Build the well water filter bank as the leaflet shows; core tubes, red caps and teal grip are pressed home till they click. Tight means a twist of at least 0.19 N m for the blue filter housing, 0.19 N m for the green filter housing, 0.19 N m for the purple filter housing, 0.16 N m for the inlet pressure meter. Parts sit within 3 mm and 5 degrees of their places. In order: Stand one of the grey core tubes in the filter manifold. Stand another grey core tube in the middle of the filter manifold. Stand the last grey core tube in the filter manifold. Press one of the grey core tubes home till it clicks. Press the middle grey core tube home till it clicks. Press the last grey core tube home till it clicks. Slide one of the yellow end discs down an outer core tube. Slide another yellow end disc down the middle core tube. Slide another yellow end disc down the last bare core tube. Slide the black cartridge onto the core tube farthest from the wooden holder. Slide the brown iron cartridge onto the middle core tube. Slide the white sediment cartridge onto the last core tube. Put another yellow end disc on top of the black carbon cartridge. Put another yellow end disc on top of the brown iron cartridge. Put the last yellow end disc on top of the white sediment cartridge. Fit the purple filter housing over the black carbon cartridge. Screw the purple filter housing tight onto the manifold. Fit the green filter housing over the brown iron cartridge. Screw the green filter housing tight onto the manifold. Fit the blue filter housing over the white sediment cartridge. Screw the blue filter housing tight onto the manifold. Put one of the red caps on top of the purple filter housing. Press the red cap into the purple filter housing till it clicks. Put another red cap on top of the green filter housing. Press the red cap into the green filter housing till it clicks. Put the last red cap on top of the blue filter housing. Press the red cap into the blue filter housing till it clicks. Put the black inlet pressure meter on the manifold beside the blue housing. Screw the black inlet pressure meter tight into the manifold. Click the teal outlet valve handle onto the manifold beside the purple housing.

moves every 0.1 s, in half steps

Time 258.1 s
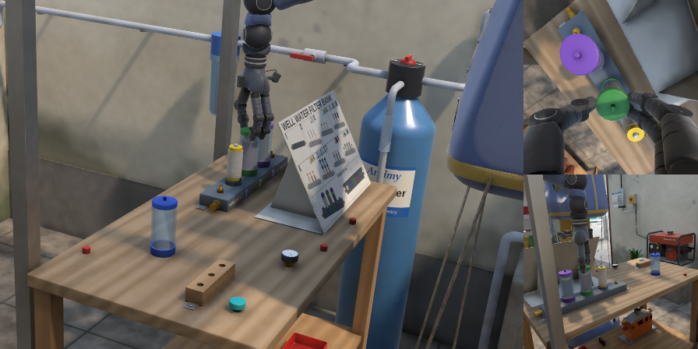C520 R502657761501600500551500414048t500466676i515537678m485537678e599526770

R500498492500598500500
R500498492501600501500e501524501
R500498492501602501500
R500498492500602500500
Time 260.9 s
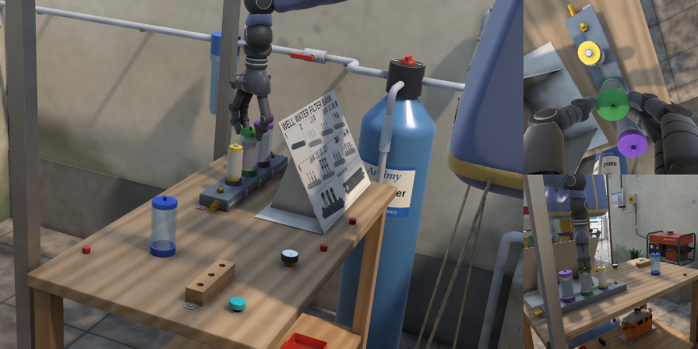C520 R503657760501600500441501581048t500466676i515537678m485537678e604539771

R500498494500512500500
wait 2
Rt500513497i500492499m500491499
Rt500504500i500498500m500497500
Rt500499500i500501500m500501500
Rt500498500i500502500m500502500
Rt500496500i500503500m500503500
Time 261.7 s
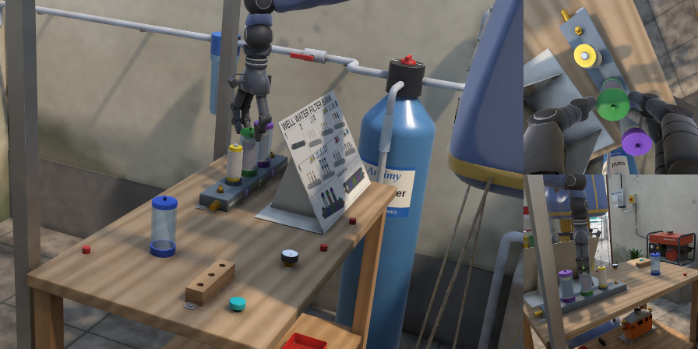C520 R503657760501600500446500584052t500465676i515539678m485540678e604540771

Rt500495500i500504500m500504500
Rt500492500i500505500m500505500
Rt500494500i500502500
Rm500500499
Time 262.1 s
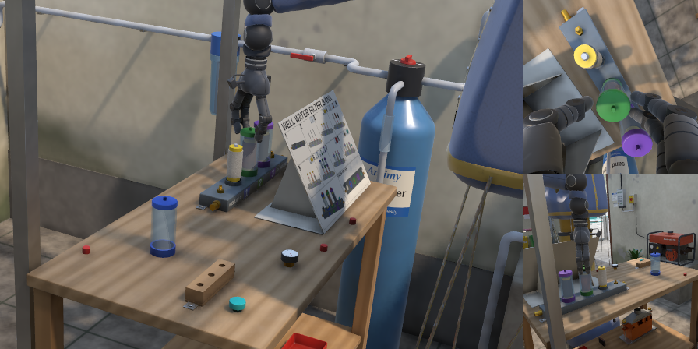C520 R502658759501600500446501584063t500458676i515543678m485544678e604540771

Rm500498500
Rm500498500
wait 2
R501498499500480500500e493494498
R501496499500456500500
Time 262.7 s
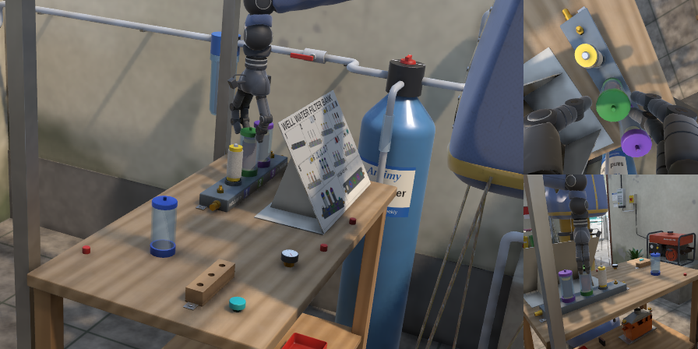C520 R503658759501600500441501581063t500457676i515543678m485543678e603539771

R501496499501432501500
R501496499501416501500
R503496500500410500500e494486500
R503496500499408499500
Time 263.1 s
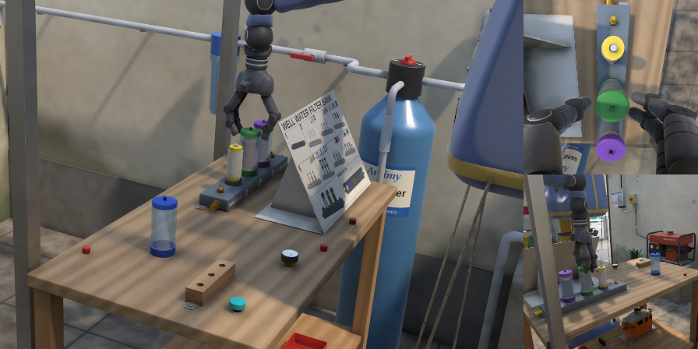C520 R503658760501600500407500536063t500457676i515543678m485543678e603536771

R501496499500408500500
R501494499500408500500e489480497
R501496499500408500500
R499496499500406500500t500504500i500496500m500496500
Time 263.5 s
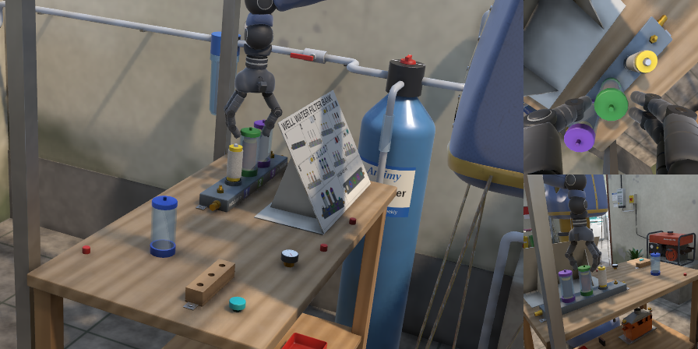C520 R502657760501600500405500469063t500457676i515543678m485543678e602531771

R503500500501406499500t500505500i500495500m500495500
R500496500500414500500i500495500m500495500e489484497
R499496499500446500500t500505500i500495500m500495500
Rt500500501i500495500m500495500
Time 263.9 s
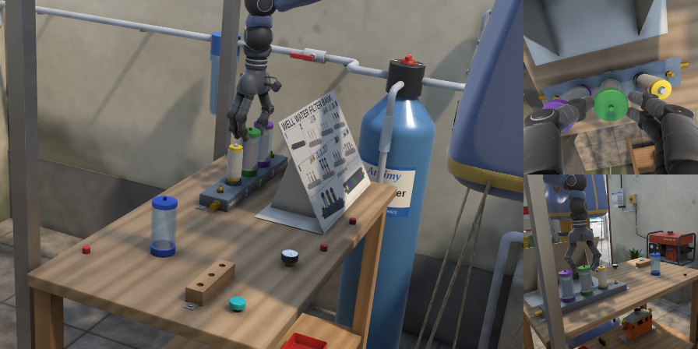C520 R503658761501600500437501422054t500461676i515538678m485538678e601529771

Rt500499500i500495500m500495500
Ri500499500m500495500
R503496497500502500500t500508498i500496499m500496499
R503496497500514500500t500516497i500492498m500492498
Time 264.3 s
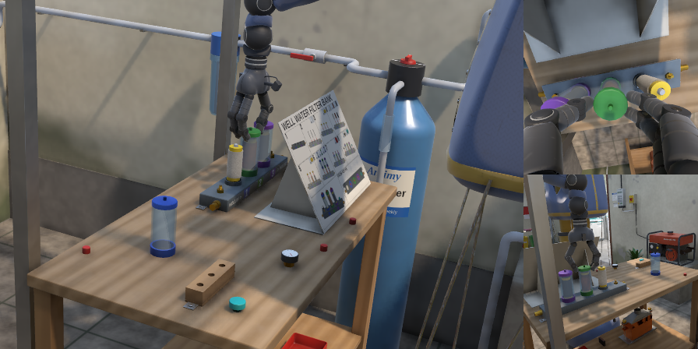C520 R502658760501600500438501422052t500460677i515535678m485534679e600528771

R503496497500528500500t500521495i500487497m500488497
R502496496500536500500t500519495i500487497m500487496
R502496496500536500500t500519495i500486497m500485496
R502496496501536501500
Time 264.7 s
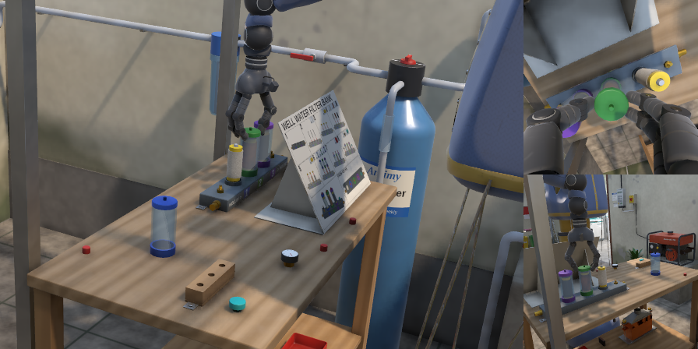C520 R503658761501600500422501438049t500463676i515534678m485535678e601530771

R502496496501536501500
R502496496500536500500
R502496496500534500500e493506498
R502496496500526500500
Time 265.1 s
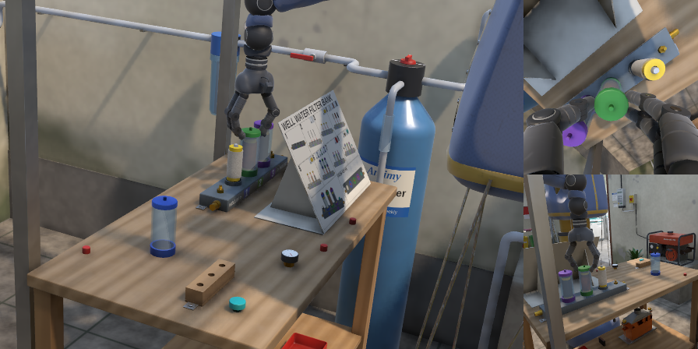C520 R503658761501600500410501457048t500463676i515534678m485534678e602532771

R502496496500518500500
R503496494500514500500
R503496497500498500500
hold
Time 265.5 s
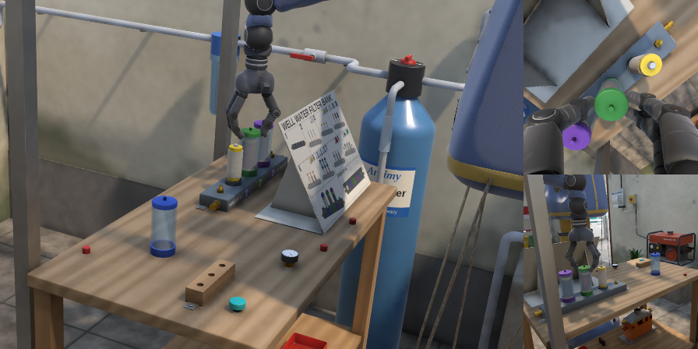C520 R503658760501600500405501467048t500463676i515534678m485535678e602532771

hold
R502496496
hold
hold
R502496496500504500500
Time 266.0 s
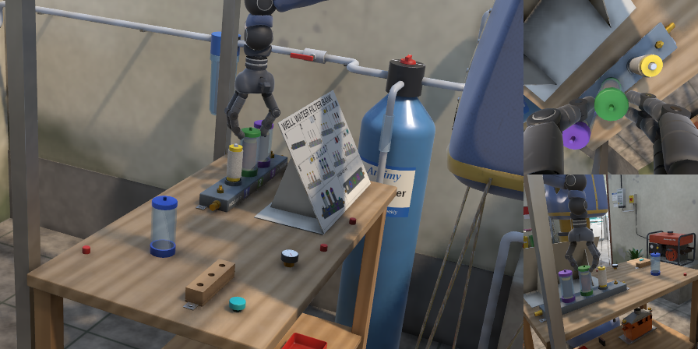C520 R503658761501600500406501465048t500463676i515534678m485534678e602532771

R502496496500508500500
R502496496500508500500
hold
hold
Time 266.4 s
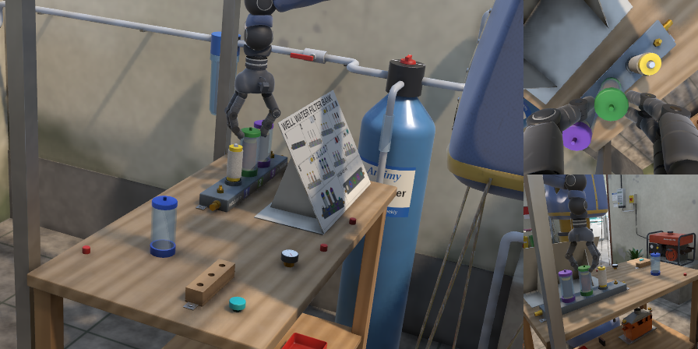C520 R503658760501600500405501469048t500463676i515534678m485535678e602532771

R502494496t500514497i500489498m500489498
R502492496t500505499i500496499m500496499
R502490496t500499500i500501500m500501500
R502484496t500498500i500502500m500502500
R500468497t500497500i500503500m500503500
R499456493501498501500t500500499i500500499m500500499
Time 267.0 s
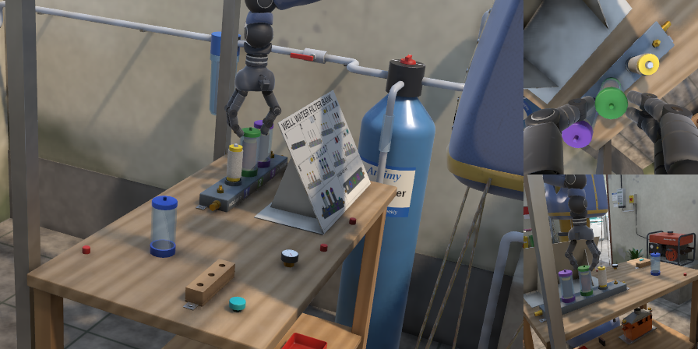C520 R503656760501600500405501469053t500461677i515536678m485537678e603531771

R491456473500492500500t500495500i500505500m500505500
R484464447500484500500t500494500i500507500m500506500
R472478428501478499500
R470488419501476499500m500504500e442460477
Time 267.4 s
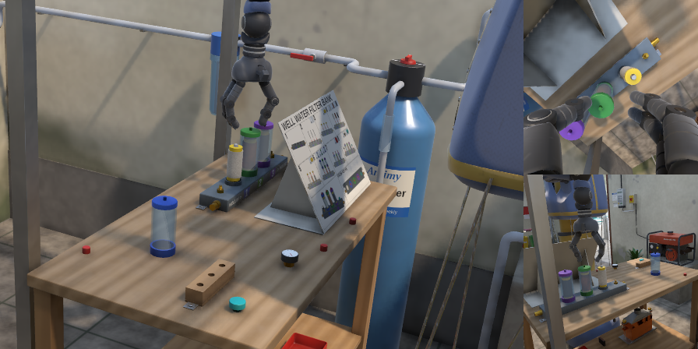C520 R500648753500600500408500462062t500457676i515541678m485541678e599529770

R470494416500474500500e443460476
R470492416500470500500e447482478
R476498417499468499500e449502476
R471498418499468501500
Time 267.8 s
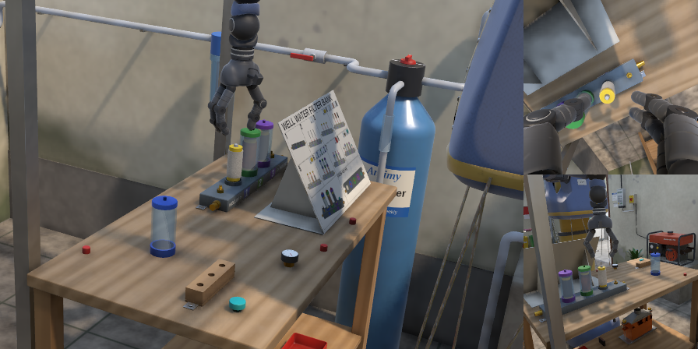C520 R493647736501600500417501444066t500455676i515544678m485544678e587522765

R473506417500466500500
R470498416500466500500
R469500415500464500500e445502469
R470502416499464501500e446498468
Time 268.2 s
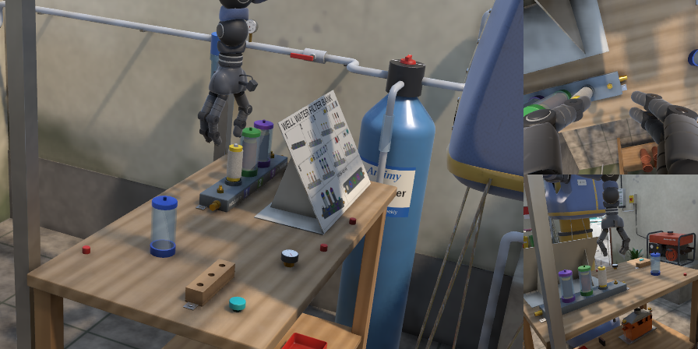C520 R485649717501600500437501423066t500455676i515544678m485544678e575523759

R471500418499464501500
R473500417500464500500
R473502417500462500500
R470500416500462500500e444500456
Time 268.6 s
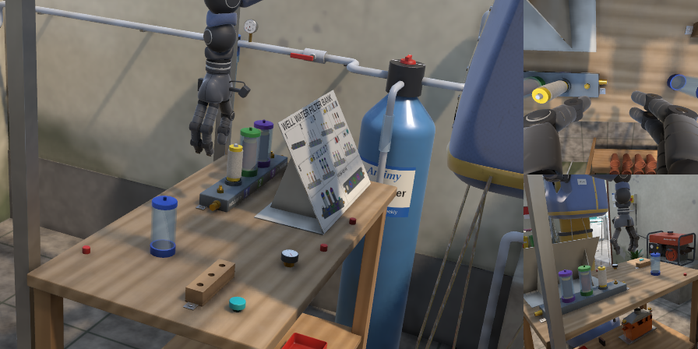C520 R479649702501600500457500410067t500455676i515544678m485544678e563522751

R470500416500464500500e444498456
R471500415500464500500e447500456
R470496416500464503500e446498449
R473506417500466500500e448506452
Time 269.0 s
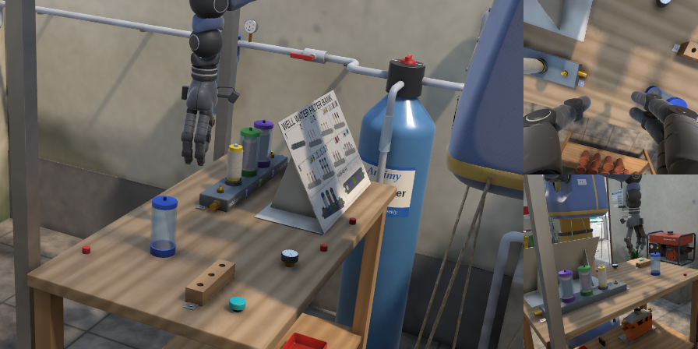C520 R472650683500600500486500401067t500455676i515544678m485544678e551521741

R470498419500468500500e450502451
R470498419500468500500e450500448
R473506417500470500500e449506441
R470500416500472503500e452502441
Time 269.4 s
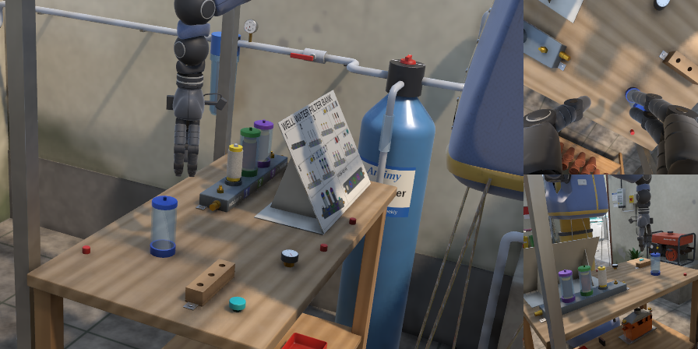C520 R466651668501600500507500400067t500455676i515544678m485544678e540521729

R470500416500474503500
R473500419500476500500
R479510430500480500500
R481510444499486501500
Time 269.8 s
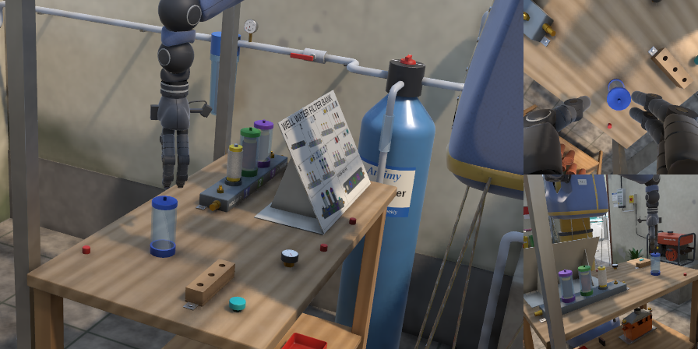C520 R458652650500600500527500404067t500455676i515544678m485544678e530522717

R490516468
R499516490500498500500
R501512499
R501506499
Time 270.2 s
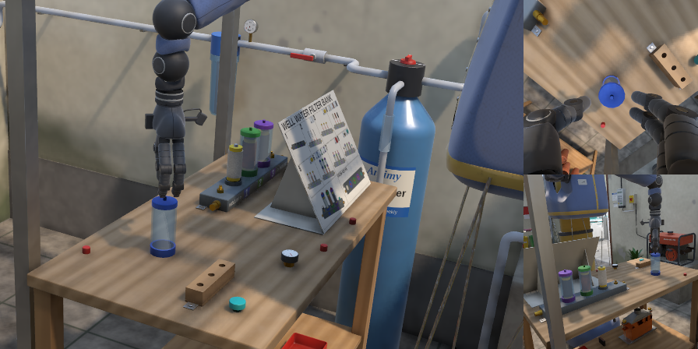C520 R457656646500600500531500405067t500455676i515544678m485544678e528525714

hold
hold
hold
R500516497t500502500i500498500m500498500
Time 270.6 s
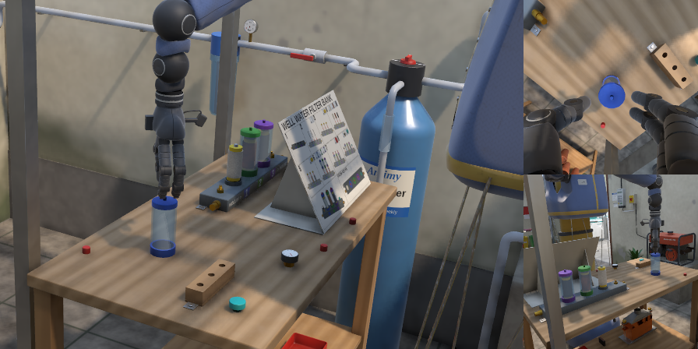C520 R457656646500600500531500405067t500455676i515544678m485544678e528525714

R500536497501500501500t500508499i500494499m500494499e493522490
R500548497t500503500i500497500m500497500
R501542499t500509499i500493499m500493499
R501526499t500504501i500496501m500496501
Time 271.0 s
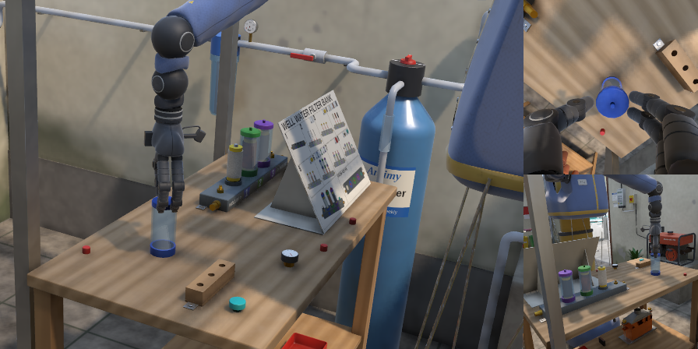C520 R457666646500600500531500405054t500462676i515539678m485539678e527530712

R503510497i500496500m500496500
Rt500499500i500500501m500500501
Rt500506498i500495499m500496499
Rt500514496i500491498m500491498
Rt500518495i500487497m500487497
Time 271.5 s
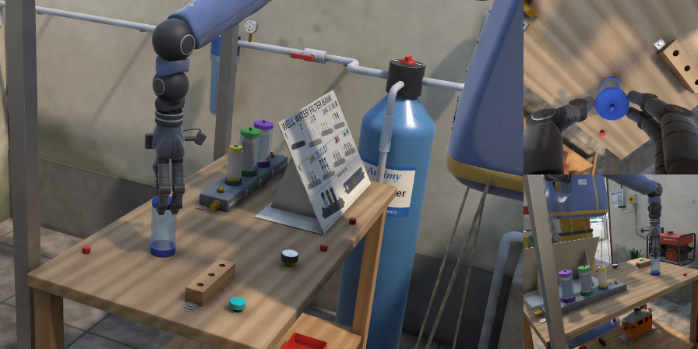C520 R457667646500600500531500405049t500464676i515537678m485536678e527531712

R500498497
Rt500517496i500486497m500486497
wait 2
R501486499
R503470500500498500500
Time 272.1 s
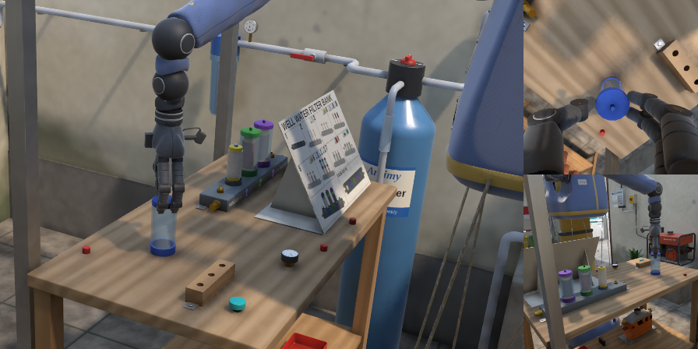C520 R457665646500600500531500405049t500465676i515536678m485536678e527531712

R505452509500492500500
R510442520500484500500
R517442539500478500500e522450534
R522448551501474499500
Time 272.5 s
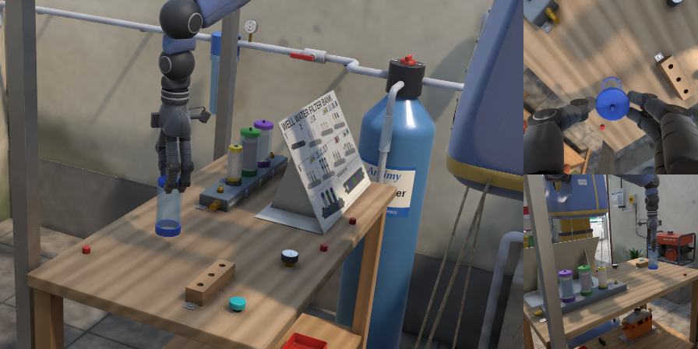C520 R459656651499600500540500409049t500465676i515536678m485536678e531522717

R523454561501472499500
R524462562500472500500
R524466565500470500500
R524468565501468499500
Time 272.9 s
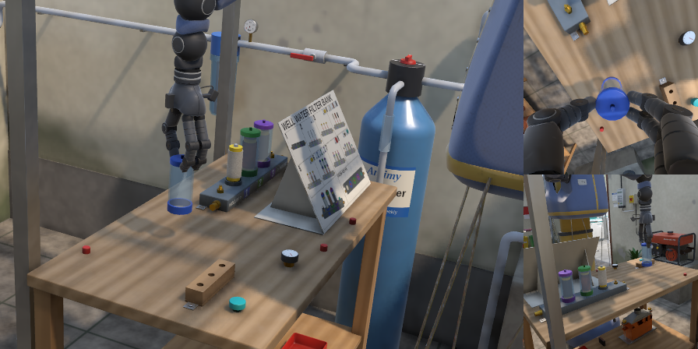C520 R464647666499600500561500421049t500465676i515536678m485536678e539514727

R527470565501466499500e538468539
R527472565501464499500e538466536
R525472566501464499500e539472537
R525472569500464500500e542472537
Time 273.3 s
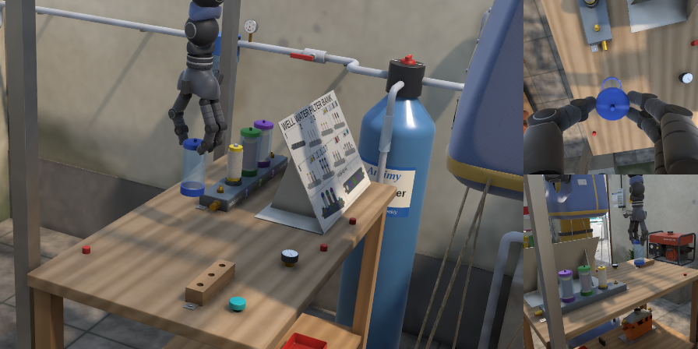C520 R470641681500600500580500440049t500465676i515536678m485536678e548506736

R526474568500462500500
R527472565501462499500
R527472565501464499500
R525472566501464499500
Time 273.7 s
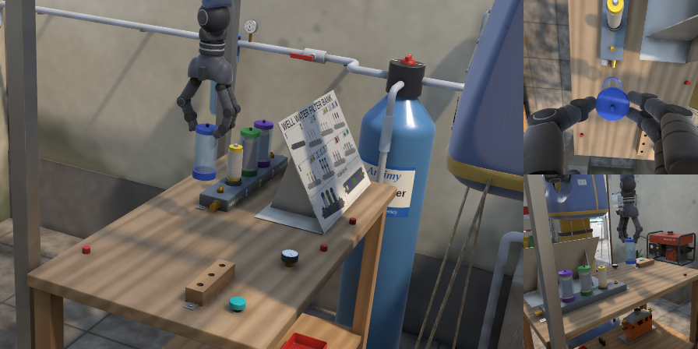C520 R476636696500600500593500464049t500465676i515536678m485536678e558499743

R526474568501464499500e541476527
R525470566500464500500e543472526
R527472565500464500500e547484531
R526470568501466499500e552506539
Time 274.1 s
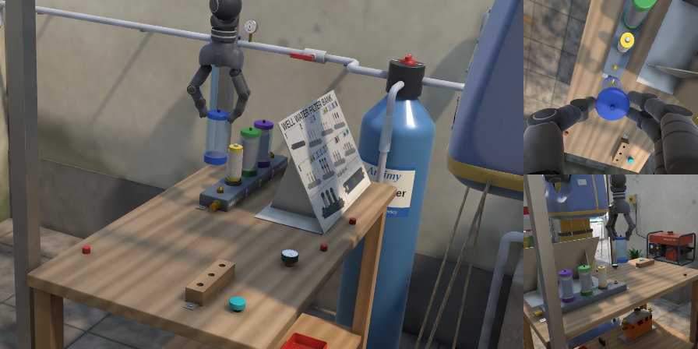C520 R481632709500600499599500487049t500465676i515536678m485536678e568494750

R528474566501468499500e549510536
R525474566501468499500e547498531
R525472564501468499500e548508532
R525470564501472499500e548514532
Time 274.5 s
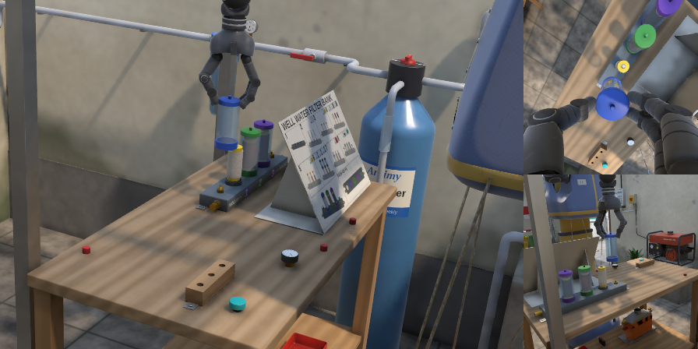C520 R486627723500600500599500511049t500465676i515536678m485536678e579495757

R527472565500474500500e550502528
R524474565501476501500
R520490552503482500500
R515506535501490499500
